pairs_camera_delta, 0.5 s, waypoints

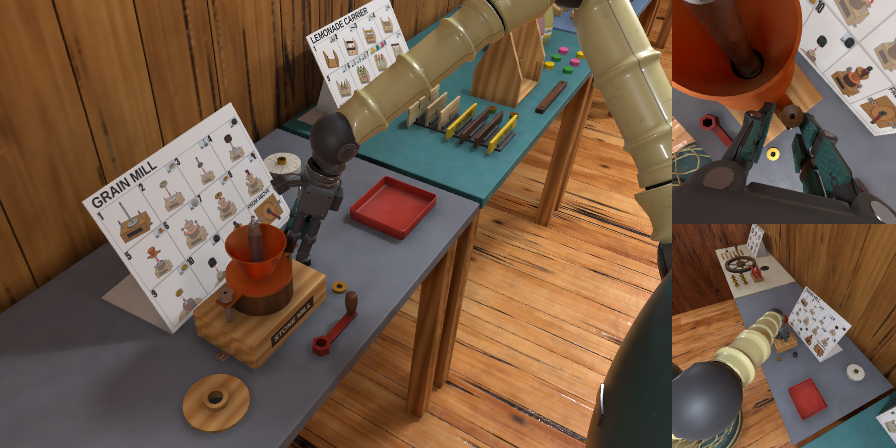R -73 27 1160, -31 74 60, -1 -63 78, 35. Base. Camera 903, 0 -77 -63

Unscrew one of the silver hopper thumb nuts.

position x=-1 y=+2 z=-4 rotation rx=+0.1 ry=+9.6 rz=+7.7 | base forward=+0 left=+0 turn_left=+0.0
